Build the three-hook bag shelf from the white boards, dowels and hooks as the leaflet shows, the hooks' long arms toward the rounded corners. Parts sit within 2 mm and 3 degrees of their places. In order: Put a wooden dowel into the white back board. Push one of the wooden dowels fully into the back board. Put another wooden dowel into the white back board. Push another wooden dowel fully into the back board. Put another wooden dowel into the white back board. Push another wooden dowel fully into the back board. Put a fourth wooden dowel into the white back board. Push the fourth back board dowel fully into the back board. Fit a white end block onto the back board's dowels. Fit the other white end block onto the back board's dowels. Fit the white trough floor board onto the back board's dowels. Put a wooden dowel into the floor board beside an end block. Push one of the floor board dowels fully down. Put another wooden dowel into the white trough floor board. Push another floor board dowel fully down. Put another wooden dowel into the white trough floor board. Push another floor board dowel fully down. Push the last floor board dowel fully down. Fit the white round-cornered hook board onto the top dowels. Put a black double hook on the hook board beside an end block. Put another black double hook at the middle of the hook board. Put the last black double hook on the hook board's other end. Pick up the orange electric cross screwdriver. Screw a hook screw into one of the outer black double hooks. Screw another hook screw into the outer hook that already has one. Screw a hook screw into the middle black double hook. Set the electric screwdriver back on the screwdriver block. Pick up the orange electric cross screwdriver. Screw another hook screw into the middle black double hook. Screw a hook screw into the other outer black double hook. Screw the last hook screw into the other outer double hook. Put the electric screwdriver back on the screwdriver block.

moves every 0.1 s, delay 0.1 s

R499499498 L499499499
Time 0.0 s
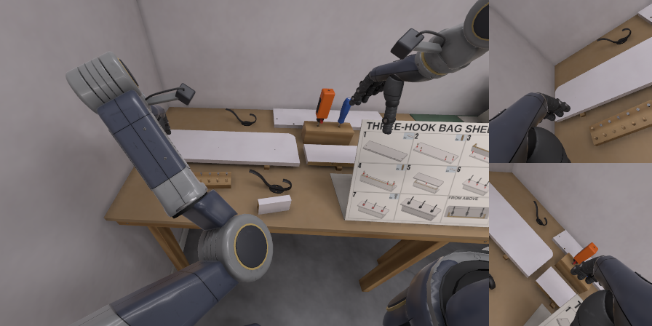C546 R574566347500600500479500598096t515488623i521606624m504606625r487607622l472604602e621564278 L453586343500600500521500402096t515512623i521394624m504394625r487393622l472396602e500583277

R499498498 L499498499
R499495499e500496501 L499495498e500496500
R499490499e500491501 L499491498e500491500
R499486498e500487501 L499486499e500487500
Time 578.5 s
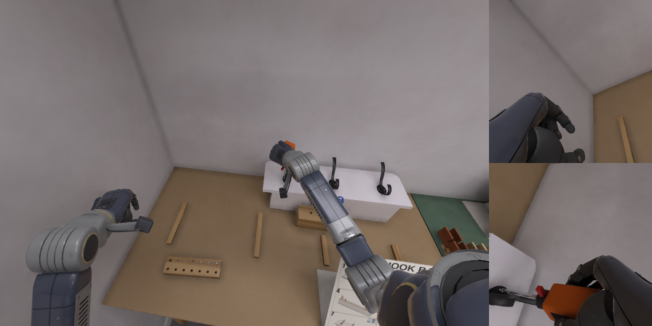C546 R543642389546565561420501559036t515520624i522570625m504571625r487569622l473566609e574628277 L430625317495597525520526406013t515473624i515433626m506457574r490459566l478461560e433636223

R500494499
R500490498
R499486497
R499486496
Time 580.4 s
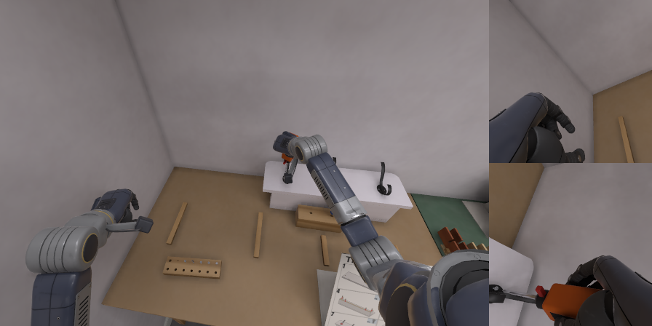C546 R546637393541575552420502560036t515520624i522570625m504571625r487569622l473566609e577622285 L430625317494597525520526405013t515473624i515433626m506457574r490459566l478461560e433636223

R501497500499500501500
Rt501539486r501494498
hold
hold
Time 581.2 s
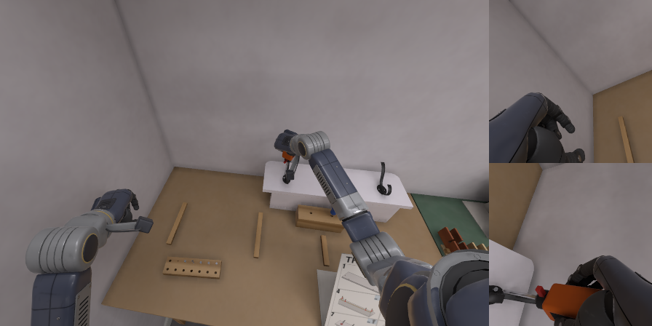C546 R546637393539576552420501560036t515520624i522570625m504571625r488569622l473566609e578620287 L430625317494597525520526405013t515473624i515433626m506457574r490459566l478461560e433636223

R494504481512501495500
R493506482511500496500
R495504486508500497500
R497502492504500498500
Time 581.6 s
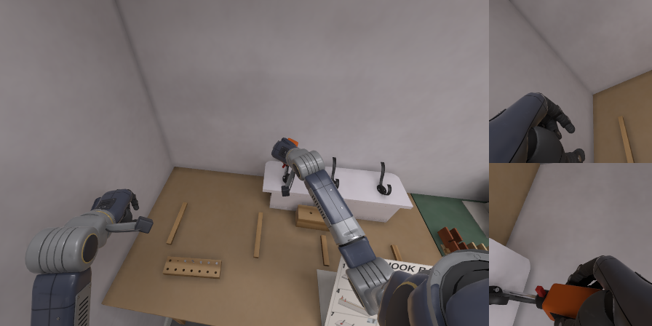C546 R544638387544565562420496560036t515520624i522570625m504571625r488568622l473566609e574628276 L430625317494597525520526406013t515473624i515433626m506457574r490459566l478461560e433636223

hold
hold
hold
R500501498
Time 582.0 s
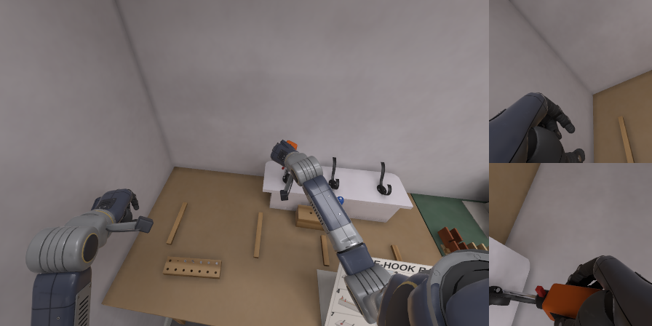C546 R543639386544563564420496560036t515520624i522570625m504571625r488568622l473566609e573630273 L430625317494597525520526405013t515473624i515433626m506457574r490459566l478461560e432636223

R501504498
R501505499
R501503499
hold
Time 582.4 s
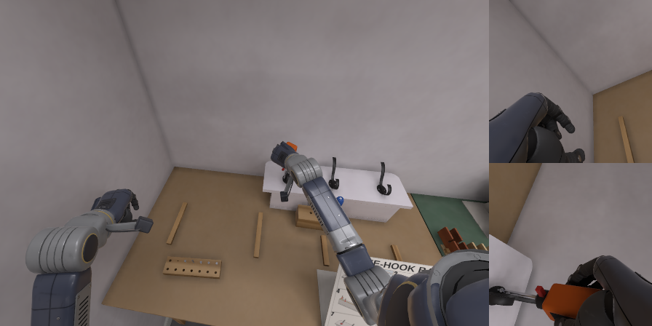C546 R544641387544563564420496560036t515520624i522570625m504571625r488568622l473566609e573630272 L430625317494597525520526406013t515473624i515433626m506457574r490459566l478461560e433636223

R500499499
hold
hold
R500500498
R500501499
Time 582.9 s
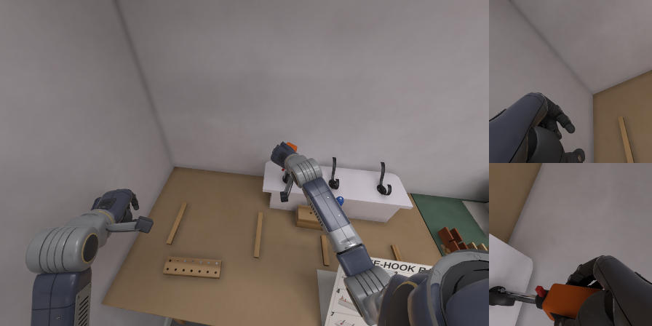C546 R544641387544563564420496560036t515520624i522570625m504571625r488568622l473566609e573630272 L430625317494597525520526405013t515473624i515433626m506457574r490459566l478461560e433636223

R500501499
R500500499
hold
R500501499
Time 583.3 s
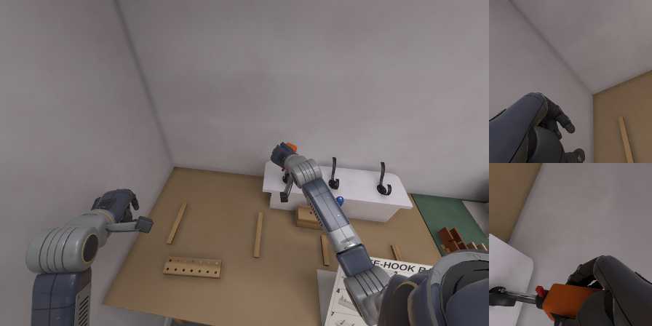C546 R544642387544563564420495560036t515520624i522570625m504571625r488568622l473566609e573630272 L430625317494597525520526406013t515473624i515433626m506457574r490459566l478461560e433636223

hold
hold
hold
hold
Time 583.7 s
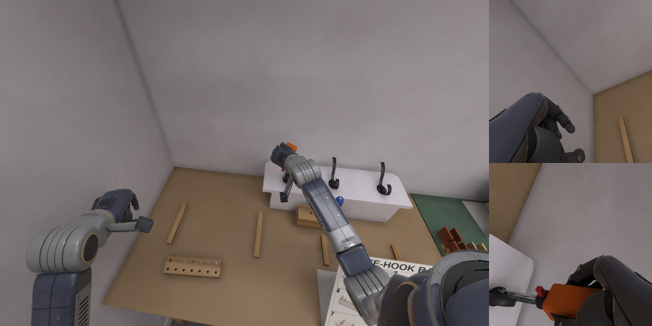C546 R544642387544563564420495560036t515520624i522570625m504571625r488569622l473566609e573630272 L430625317495597525520526406013t515473624i515433626m506457574r490459566l478461560e433636223

hold
hold
R501500499
R500498499
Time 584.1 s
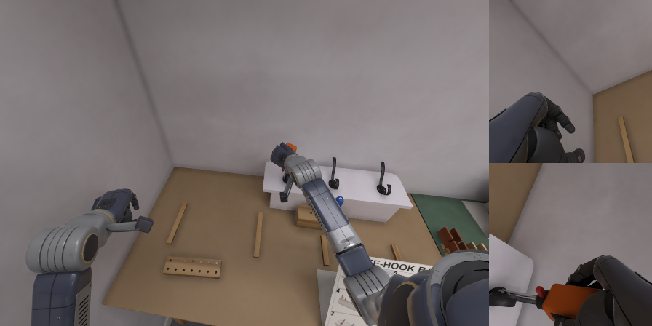C546 R544642387544563564420495560036t515520624i522570625m504571625r488569622l473566609e573630272 L430625317495597525520526406013t515473624i515433626m506457574r490459566l478461560e433636223

R500495498
R500491497
R500486497
R499485496
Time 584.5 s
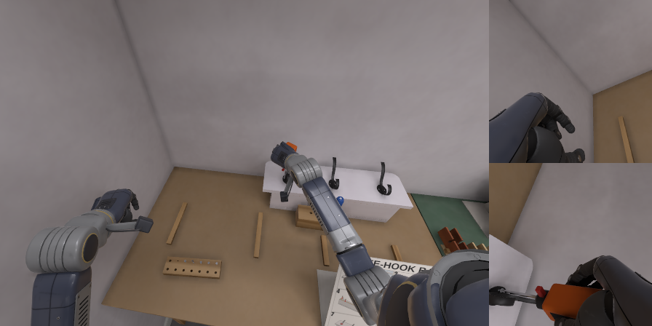C546 R543640386544563563420496560036t515520624i522570625m504571625r488569622l473566609e573630272 L430625317494597525520526405013t515473624i515433626m506457574r490459566l478461560e432636223

R499490496t502539486i498478493l501500500
hold
hold
hold
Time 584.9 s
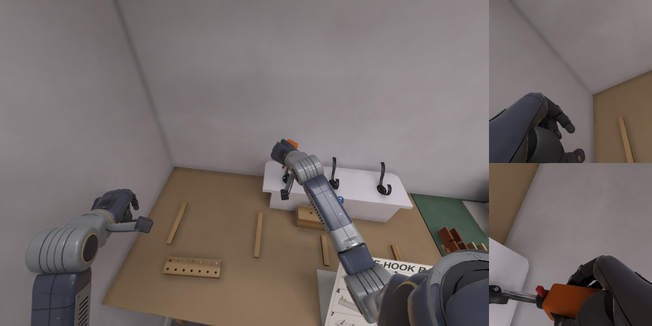C546 R543637386544563564420496560036t515520624i520571625m504571625r487568622l473566609e573630273 L430625317494597525520526406013t515473624i515433626m506457574r490459566l478461560e433636223

hold
R502498505496500501500e508491513
R504497511492500503500
R506496515490499504500
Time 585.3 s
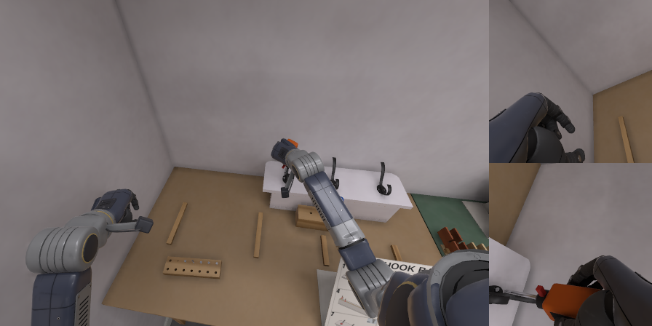C546 R544638388544566561420497560036t515520624i520571625m504571625r487568621l473566609e574629275 L430625317494597525520526406013t515473624i515433626m506457574r490459566l478461560e433636223

R506498516489499504500
R505497513490499503500
R503497508493499502500
R501497503497500501500
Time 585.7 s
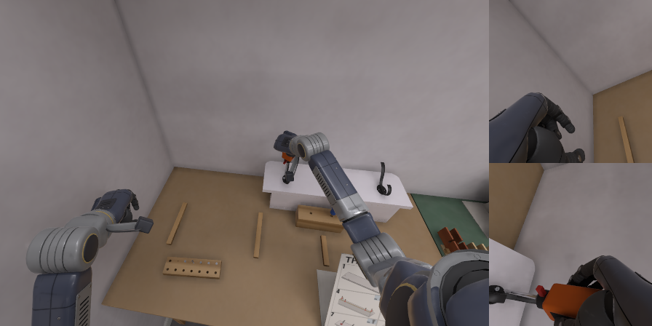C546 R546638394539577550419503559036t515520624i520571625m504571625r487568622l473566609e578621286 L430625317494597525520526405013t515473624i515433626m506457574r490459566l478461560e433636222

R500498499499500501500
hold
hold
R498496494503500499500
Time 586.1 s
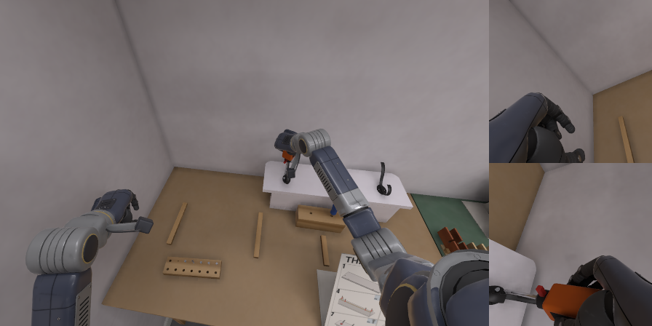C546 R546638394538578549419503559036t515520624i520571625m504571625r487568621l473566609e578619289 L430625317494597525520526406013t515473624i515433626m506457574r490459566l478461560e433636223

R497494490505500498500
R495498484509500496500
R494504480512500495500
R494506481511500496500
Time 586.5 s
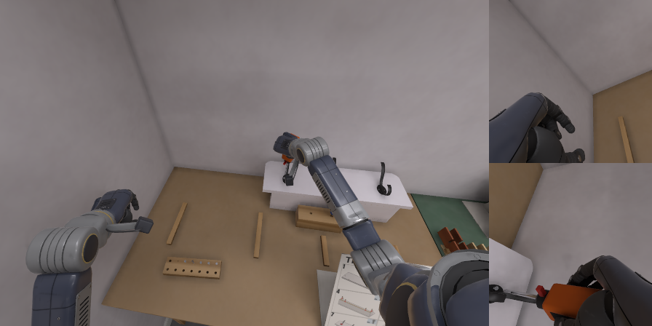C546 R545637390541571556419500559036t515520624i520571625m504571625r487568621l473566609e578623283 L430625317494597525520526405013t515473624i515433626m506457574r490459566l478461560e433636222

R495503485509500497500
R497501492505500498500
R499500497
hold
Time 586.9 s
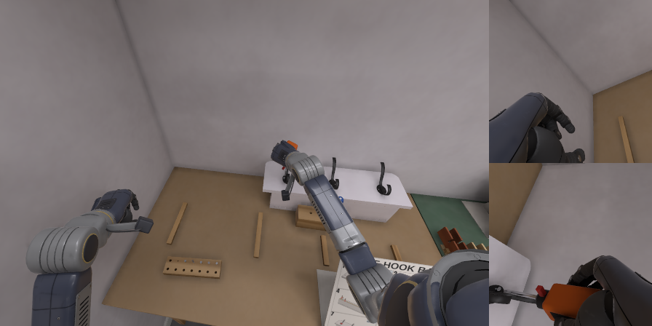C546 R543639386544563564419497559036t515520624i520571625m504571625r487568621l473566609e574630273 L430625317494597525520526406013t515473624i515433626m506457574r490459566l478461560e433636223

hold
R500502498
R500505498
R500506499500500501500t500539486r501495499l499499500
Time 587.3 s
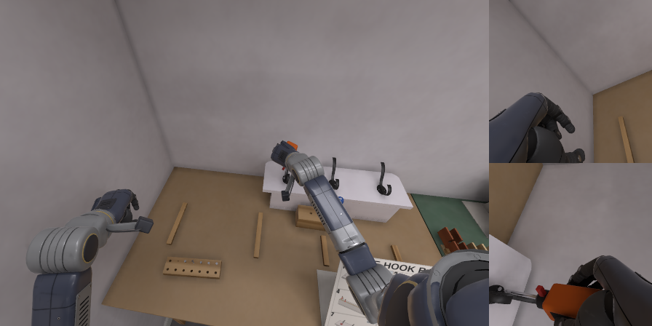C546 R543640386544564564419497559036t515520624i520571625m504571625r487568621l473566609e574630273 L430625317494597525520526405013t515473624i515433626m506457574r490459566l478461560e433636223

R500504499
R500502499
Rl500501500
hold
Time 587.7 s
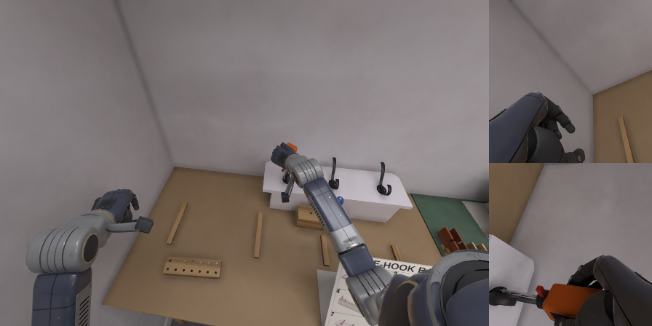C546 R544642386543564563419496559036t515520624i520571625m504571625r487569622l472565609e574630272 L430625317494597525520526405013t515473624i515433626m506457574r490459566l478461560e433636223

hold
R500499498
R500501499
R500501499
R500500499
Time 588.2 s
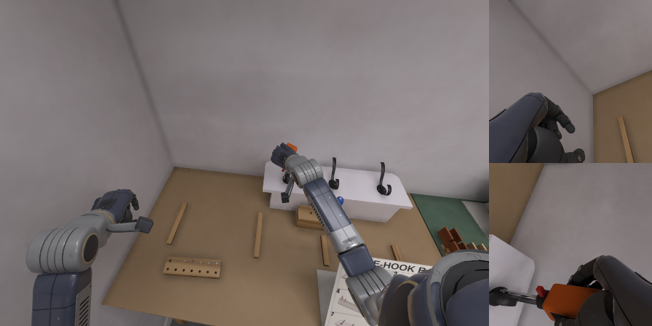C546 R544642386543564564419496559036t515520624i520571625m504571625r487569622l472566609e574630272 L430625317494597525520526406013t515473624i515433626m506457574r490459566l478461560e433636223

hold
hold
R500501498
hold
